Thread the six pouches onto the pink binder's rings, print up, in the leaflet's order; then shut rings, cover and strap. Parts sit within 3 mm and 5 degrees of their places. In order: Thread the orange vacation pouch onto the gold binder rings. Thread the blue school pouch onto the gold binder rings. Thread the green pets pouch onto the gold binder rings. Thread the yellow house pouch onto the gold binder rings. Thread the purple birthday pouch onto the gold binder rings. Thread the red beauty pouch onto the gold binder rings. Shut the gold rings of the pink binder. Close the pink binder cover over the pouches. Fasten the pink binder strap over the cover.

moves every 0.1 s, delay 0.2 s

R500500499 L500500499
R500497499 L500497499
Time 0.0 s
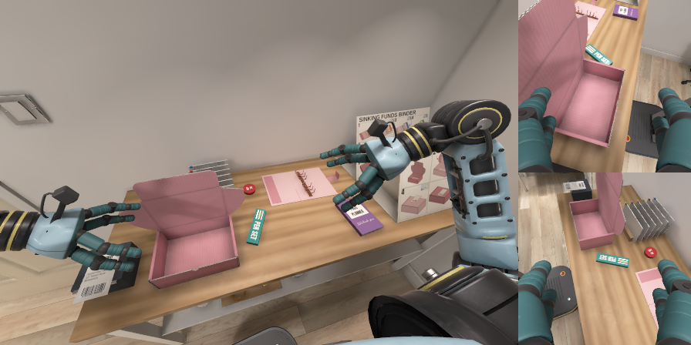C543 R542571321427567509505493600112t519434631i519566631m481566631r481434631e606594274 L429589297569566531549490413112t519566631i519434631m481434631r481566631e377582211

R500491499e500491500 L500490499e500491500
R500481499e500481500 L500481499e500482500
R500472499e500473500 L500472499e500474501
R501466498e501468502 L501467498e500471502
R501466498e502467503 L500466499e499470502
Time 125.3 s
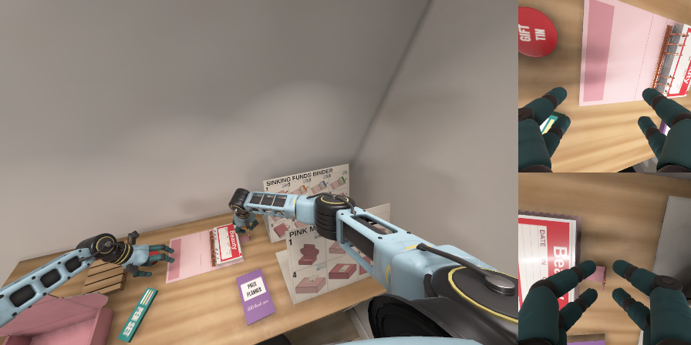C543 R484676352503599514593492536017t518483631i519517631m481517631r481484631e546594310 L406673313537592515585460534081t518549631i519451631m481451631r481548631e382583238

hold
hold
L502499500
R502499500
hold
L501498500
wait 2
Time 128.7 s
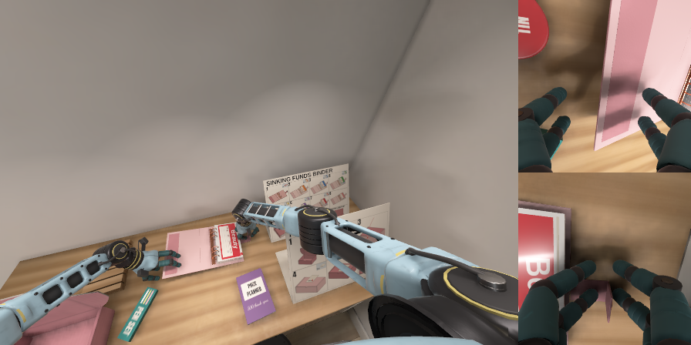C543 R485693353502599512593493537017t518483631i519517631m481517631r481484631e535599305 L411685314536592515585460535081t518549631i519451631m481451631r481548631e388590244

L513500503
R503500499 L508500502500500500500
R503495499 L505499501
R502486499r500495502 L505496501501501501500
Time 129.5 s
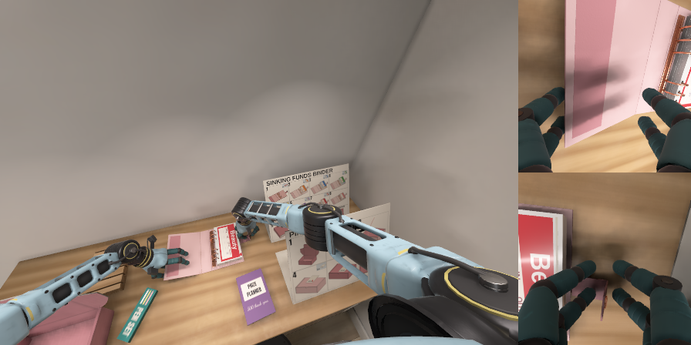C543 R485688352503599513593493537017t518483631i519517631m481517631r481480633e541597306 L417684315535592517586461534081t518549631i519451631m481450631r481548631e387588243

R507463497500498498500 L527473504507504508500
R516456494500495497500 L531471505507504509500m500502501
R525447492499493496500e539484512 L535471507507504510500
R532442489499491495500 L539473508508503510500
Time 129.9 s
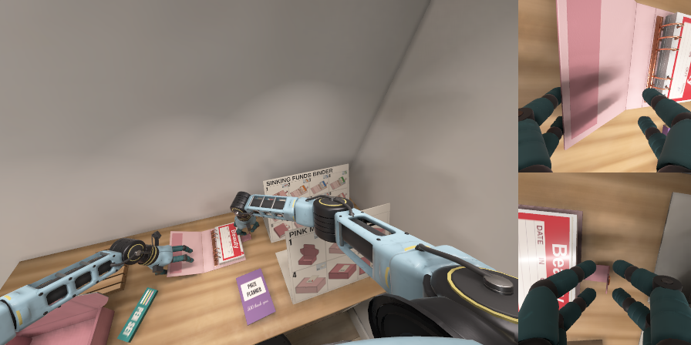C543 R486677352504599514592491538017t518483631i519517631m481517631r481483632e549593311 L423677316528593522590466528081t518549631i519451631m481450631r481548631e385583244

R536438489499491494500 L542476509508503511500m500500499
R536438489499490494500 L544480509508503512500m500499500
R536437489498490493500 L544484510507502513500
R536438488498490493500 L545488511507501513500
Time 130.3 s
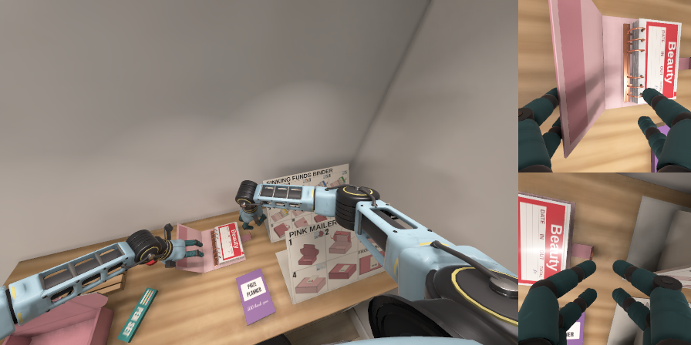C543 R496658348507599515587487547017t518483631i519517631m481517631r481483631e564586314 L435668319518594530594475522082t518549631i519451631m481452631r481548631e386581248

R535439488498491493500 L544491512507500513500
R531448490498492494500 L541495511506500514500
R524458492498494495500 L534499510506500515500
R515474495 L519509508506499516500
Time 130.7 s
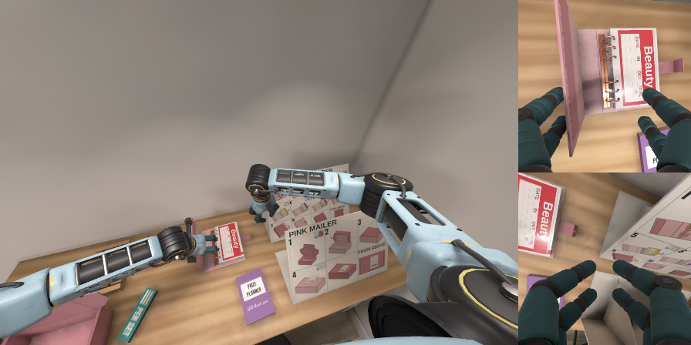C543 R507638345512598515581482556017t518483631i519517631m481517631r481483631e575577314 L450664323504593537597488519082t518549631i519451631m481451631r481548631e395584258

R507487497499498498500 L506517506506498517500
L507522505505497517500
L518523505504496516500
L526523504504496514500
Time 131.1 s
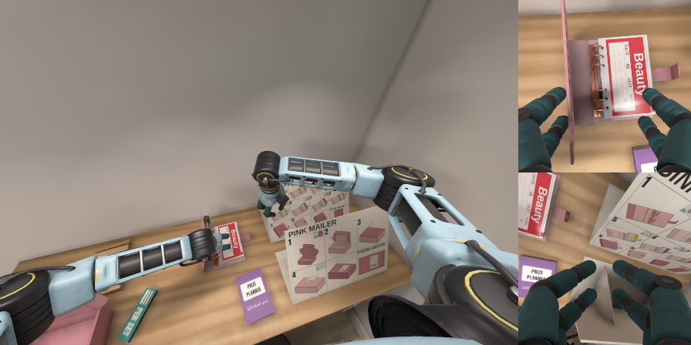C543 R512629343514598515577480560017t518483631i519517631m481517631r481483631e578574314 L455667326487590542598505520082t518549631i519451631m481451632r481548631e405588264

L529522503503496513500e554513517
L525522502503497512500e553507515
L522521502502497510500e551503513
L520515502502498507500e545501509
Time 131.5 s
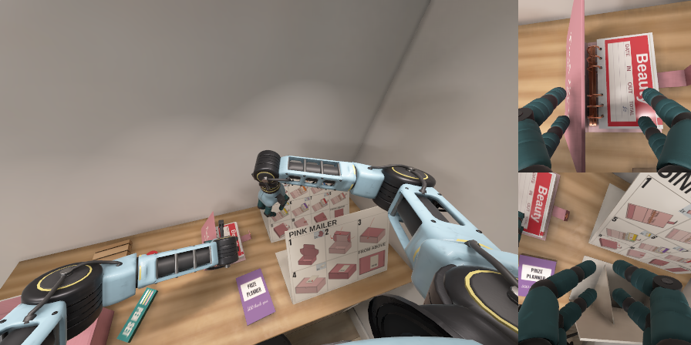C543 R512629343514598514577480560017t518483631i519517631m481517631r481483631e578574314 L463675328471584545595520525082t518549631i519451631m481450632r481548631e423593270

L520509503501498504500e537501505
L520502504501499502500
L521498504
L519493504
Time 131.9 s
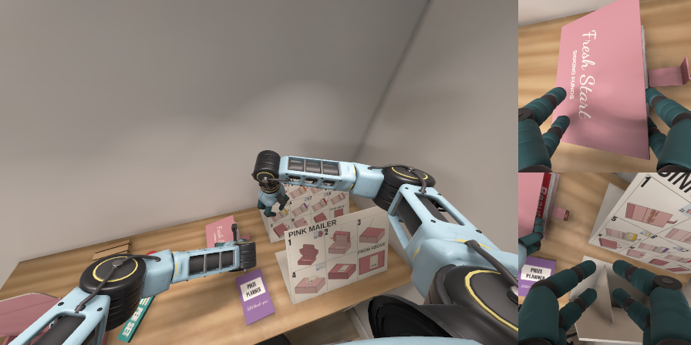C543 R512629343514598514577480560017t518483631i519517631m481517631r481483631e577574314 L470680330462581545592527528082t518549631i519451631m481450632r481548631e436594272

L517488503
L510478501
L503469497499500500500t500507500i500493500m500494500r500507500
L490464489497500502500t500515500i500483500m500483500r500518500
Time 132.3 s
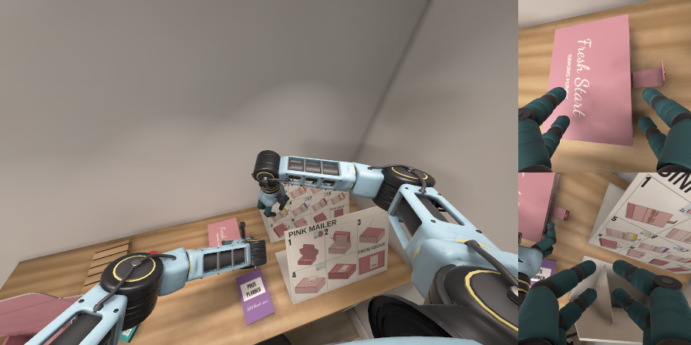C543 R512629343514598514577480560017t518483631i519517631m481517631r481483631e577574314 L476678331462580545592527529082t518549631i519451631m481450632r481548631e441593273

L479464480493499503500
L467467469490499505500t500510499m500490499
L460470462488499506500
L462475463488499506500
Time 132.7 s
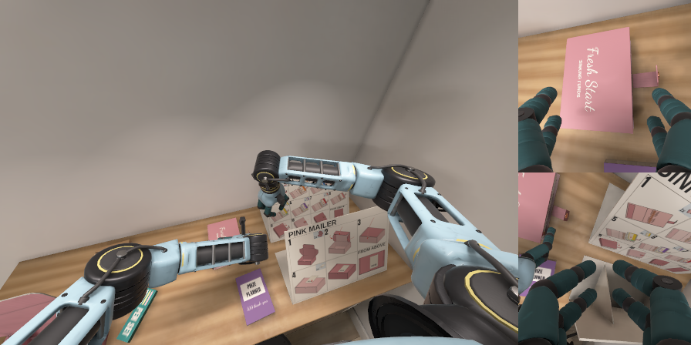C543 R512629343514598514577480560017t518483631i519517631m481517631r481483631e577574314 L473666327461582542591530527111t518563631i519436631m481436632r481564632e430586275

L468481469490498505500
L480489481
L490495490
L496498496498499501500
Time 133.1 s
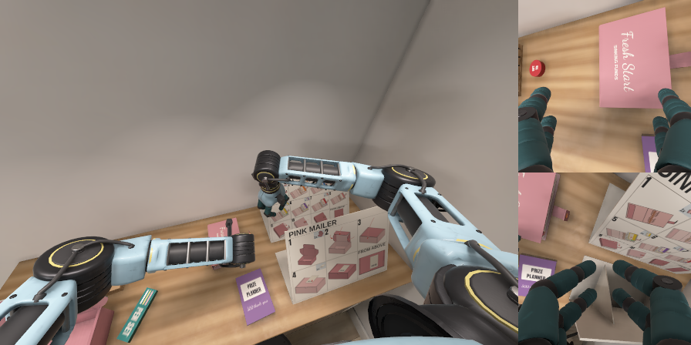C543 R512629343514598514577480560017t518483631i519517631m481517631r481483631e578574314 L462658316456584532589538524112t518566631i519434631m481434631r481567631e419582275

hold
hold
hold
hold
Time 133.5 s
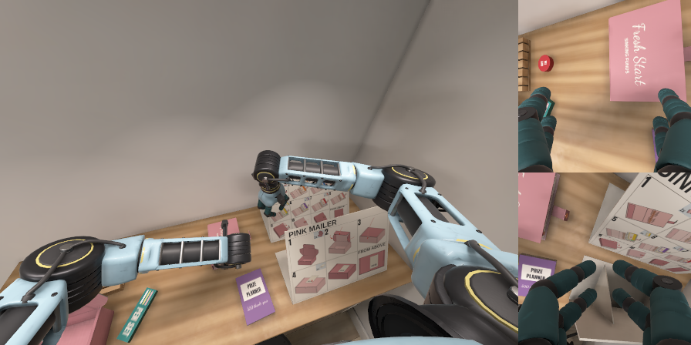C543 R512629343514598514577480560017t518483631i519517631m481517631r481483631e577574314 L460658315455584530589539524112t518566631i519434631m481434631r481567631e419581275

hold
R498499498 L499501498
L498501498
hold
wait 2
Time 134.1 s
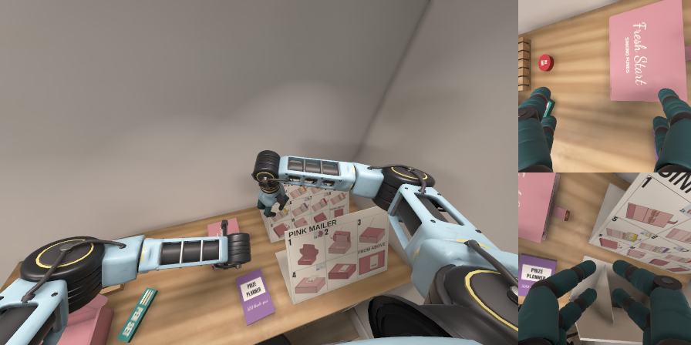C543 R512629343514598514577480560017t518483631i519517631m481517631r481483631e577574314 L460658315454584530589540524112t518566631i519434631m481434631r481567631e418582274

hold
R493507499499501502500
R485517499498503504500
R474532499497506507500
R466542500496508509500
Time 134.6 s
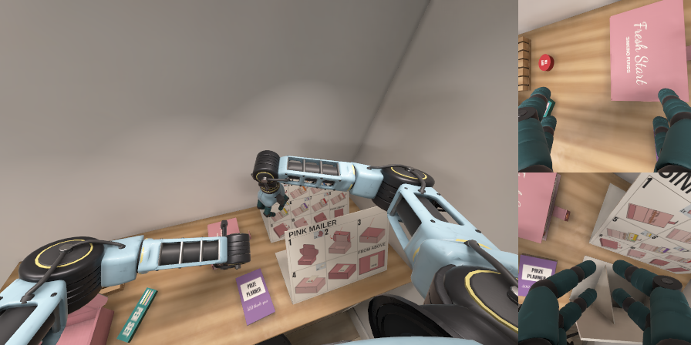C543 R510630343513598514578481560017t518483631i519517631m481517631r481483631e576575314 L459658315454584530589540524112t518566631i519434631m481434631r481567631e418582275

R462550501495509511500
R462553503495509512500
R466556507496509512500
R470557510496509513500
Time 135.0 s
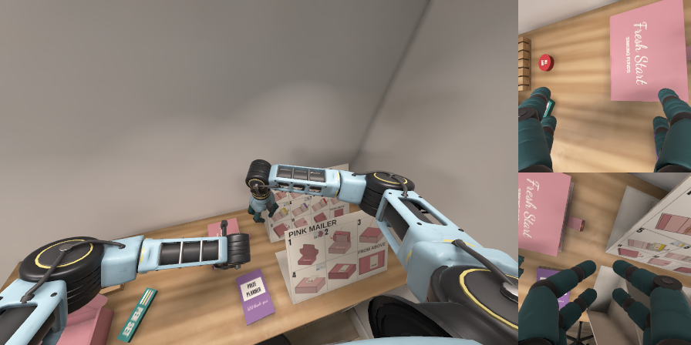C543 R498646344503600506585494553017t518483631i519517631m481517631r481483631e568583314 L460658315454584530589540524112t518566631i519434631m481434631r481567631e419582274

R476559515496509513500
R480559518496508512500
R485556517497507510500
R489550514499506508500
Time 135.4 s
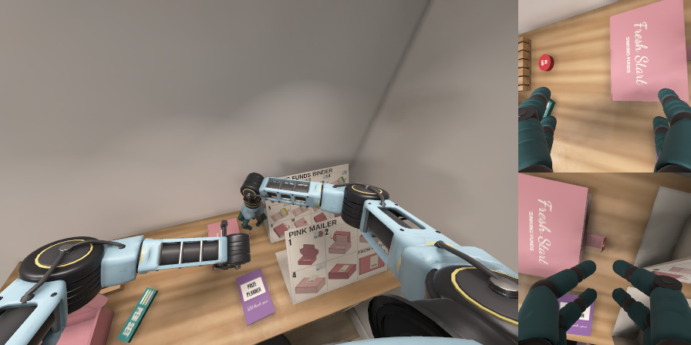C543 R490663348492600501589507545017t518483631i519517631m481517631r481483631e559591312 L460658315454584530589540524112t518566631i519434631m481434631r481567631e419582275

R493541508500504506500
R497533504
R496523500
R493513497501500502500
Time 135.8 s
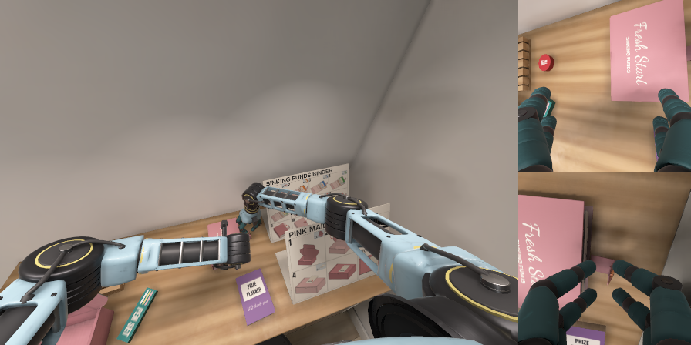C543 R486680352484599498591516539017t518483631i519517631m481517631r481483631e550596308 L460658315455584530589540524112t518566631i519434631m481434631r481567631e419582274

R488501495501499503500
R486492495501499505500
R484488494501499506500
R484487493501499507500
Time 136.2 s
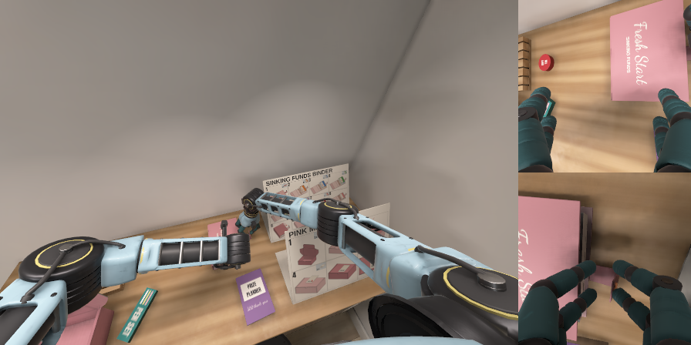C543 R483684352481598499590518539017t518483631i519517631m481517631r481483631e547597307 L460658315454584530589540524112t518566631i519434631m481434631r481567631e419582274

R482489492501499508500
R481492492501498508500
R479495492500498508500
R479499492500498507500m500499500
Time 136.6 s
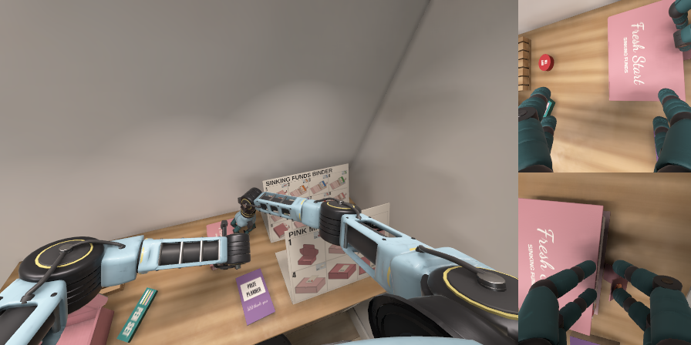C543 R478680350474596500588524540017t518483631i519517631m481517631r481483631e549597308 L459658315454584530589540524112t518566631i519434631m481434631r481567631e418582275

R480500493500499507500
R483501493501499506500
R489502495501500505500m500501500
R494502496
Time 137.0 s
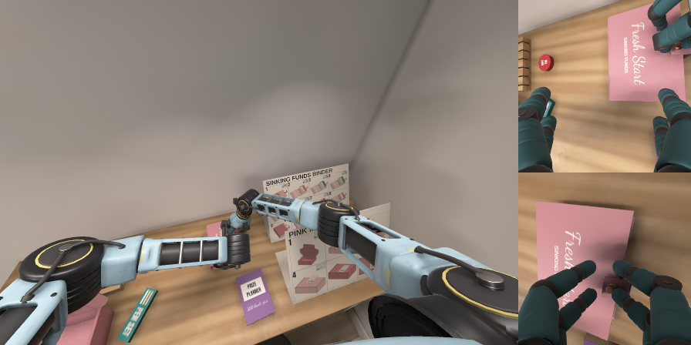C543 R471679348466594499585531542017t518483631i519517631m481515631r481483631e547598306 L460658315455584530589539524112t518566631i519434631m481434631r481567631e419582274

hold
R499501498m500502501
R499497498
R499491498
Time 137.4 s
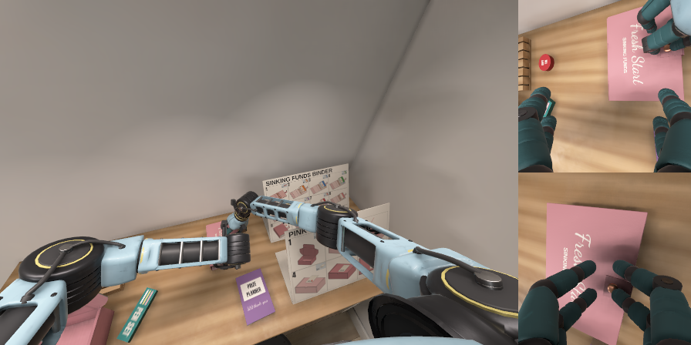C543 R468680347463593500584533542017t518483631i519517631m481516630r481483631e546599306 L459658315454584530589540524112t518566631i519434631m481434631r481567631e418582275

R500482499
R501473500
R503468502
R504466505t500494500i500506500m500505500r500495500
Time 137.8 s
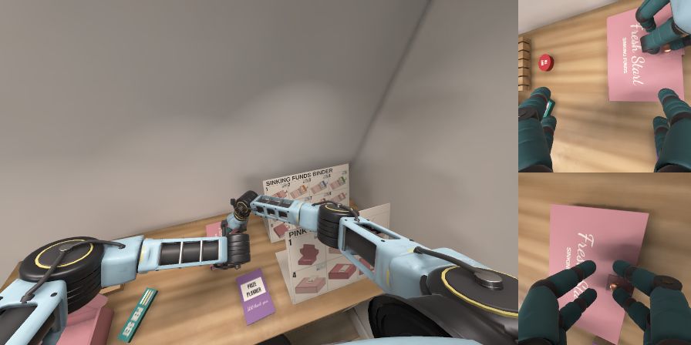C543 R469676347463593500584533542017t518483631i519517631m481517631r481483631e549598307 L460658315455584530589539524112t518566631i519434631m481434631r481567631e419582274

R507466509t500482500i500518500m500517500r500483500
R508465513t500472500i500529500m500528500r500472500
R510465515t500465500i500536500m500536500r500464500
R511466516t500469500i500532500m500532500r500468500
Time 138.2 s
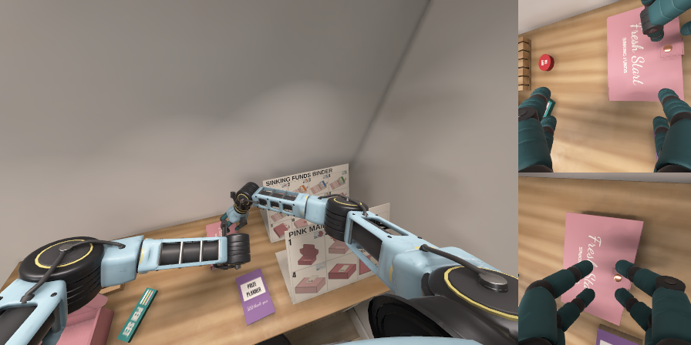C543 R470665349463593500584533542038t518472632i519527631m481526632r481474632e554594310 L459658315454584530589540524112t518566631i519434631m481434631r481567631e419582275

R509471513i500524499m500524499r500476499
R508478510t500490499
R504487504
R502493502500499500500
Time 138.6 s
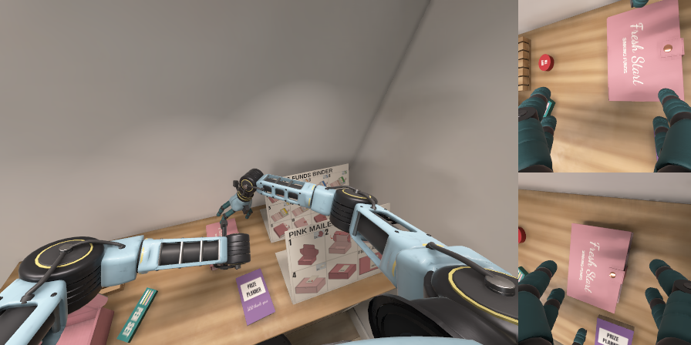C543 R474654355463593500584534542112t518436632i519564632m481564632r481436632e557590312 L459658315454584530589540524112t518566631i519434631m481434631r481567631e418582274

hold
hold
hold
hold
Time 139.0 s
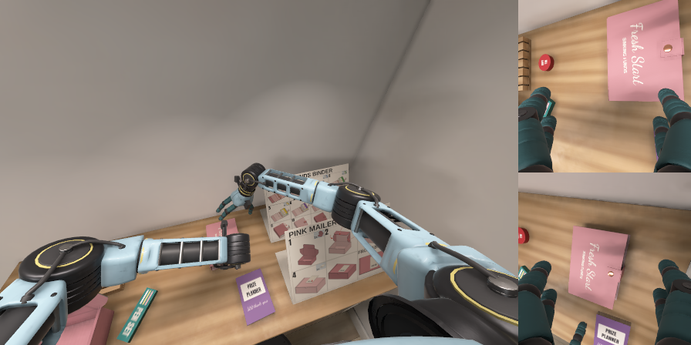C543 R474653356463593500584534543112t518434631i519566631m481566631r481434631e557589313 L460658315454584530589540524112t518566631i519434631m481434631r481567631e419582274

hold
hold
hold
hold
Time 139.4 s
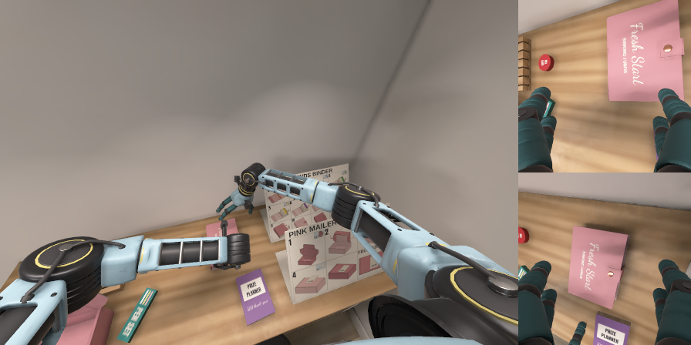C543 R474653356463593500584534543112t518434631i519566631m481566631r481434631e557589313 L460658315454584530589540524112t518566631i519434631m481434631r481567631e419582274

hold
hold
hold
hold
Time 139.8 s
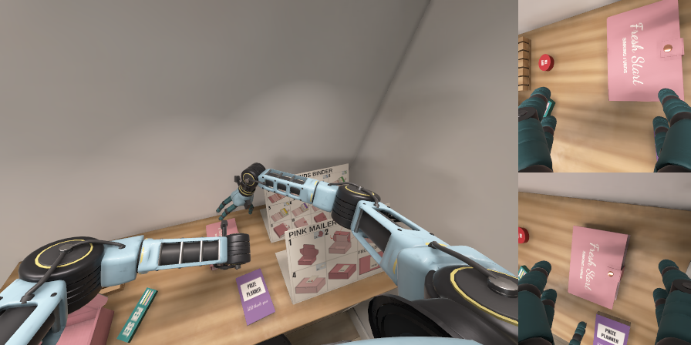C543 R474653356463593500584534543112t518434631i519566631m481566631r481434631e557589313 L460658315454584530589540524112t518566631i519434631m481434631r481567631e419582274

done
